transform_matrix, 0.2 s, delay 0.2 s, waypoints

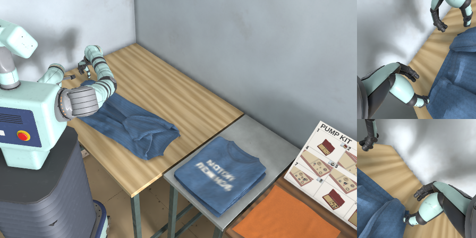R 626 -12 70, -1 -2 -100, 54 84 -2, 48, tips 13 9 105, 18 70 105, 3 70 105. L 466 79 69, -1 0 -100, -74 -67 1, 48, tips 12 -9 104, 18 -69 105, 4 -70 105. Base. Camera -789 -654 1174, 72 5 -69, 12 -99 5
right matrix: -0.842 0.540 -0.007 0.626 0.540 0.842 -0.018 -0.012 -0.004 -0.019 -1.000 0.070; gripper: 0.048; thumb: 0.013 0.009 0.105; index: 0.018 0.070 0.105; middle: 0.003 0.070 0.105
left matrix: 0.668 -0.744 -0.012 0.466 -0.744 -0.668 -0.001 0.079 -0.007 0.009 -1.000 0.069; gripper: 0.048; thumb: 0.012 -0.009 0.104; index: 0.018 -0.069 0.105; middle: 0.004 -0.070 0.105
base: 0.000 0.000 0.000

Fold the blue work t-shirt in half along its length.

right matrix: -0.842 0.538 -0.025 0.624 0.539 0.842 -0.036 -0.011 0.002 -0.044 -0.999 0.036; gripper: 0.049; thumb: 0.012 0.008 0.104; index: 0.019 0.070 0.106
left matrix: 0.668 -0.744 -0.005 0.466 -0.744 -0.668 0.004 0.080 -0.006 0.001 -1.000 0.035; index: 0.018 -0.070 0.105
base: 0.000 0.000 0.001
